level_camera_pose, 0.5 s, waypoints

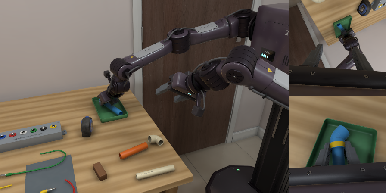R -198 584 1016, -45 70 55, 75 -4 66, 31. L 76 380 703, -52 61 60, -84 -51 -22, 65. Camera 1407, 0 48 88, 100 0 0
R450646504455570555575496566031 L519595426448561560416449478065

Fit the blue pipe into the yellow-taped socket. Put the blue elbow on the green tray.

R450646504455570556575496566044
